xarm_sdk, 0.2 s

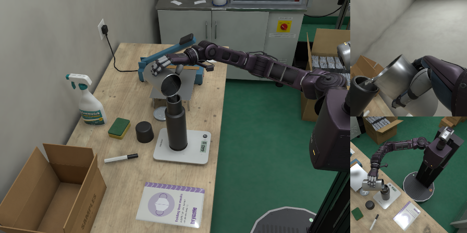R 642 -140 1223, 59 54 -60, 49 36 80, 77, tips 15 -12 102, 18 77 105, 4 76 106, -10 76 103, -23 73 92. Camera 396 711 1916, 17 -68 -71, -98 -17 -7
arm.set_servo_cartesian([641.8, -140.0, 1222.7, 127.2, -3.2, 130.3])
arm.set_gripper_position(807)
arm.move_thumb(14.5, -12.4, 102.2)
arm.move_index(17.5, 77.1, 105.5)
arm.move_middle(3.6, 76.3, 106.2)
arm.move_ring(-10.4, 76.4, 102.8)
arm.move_little(-22.8, 72.8, 92.4)

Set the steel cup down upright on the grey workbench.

arm.set_servo_cartesian([641.7, -139.7, 1223.9, 127.3, -2.4, 130.3])
arm.set_gripper_position(652)
arm.move_thumb(9.3, 20.7, 104.2)
arm.move_index(17.4, 56.0, 103.6)
arm.move_middle(4.1, 54.6, 102.7)
arm.move_ring(-9.7, 68.7, 102.8)
arm.move_little(-22.4, 72.6, 92.5)
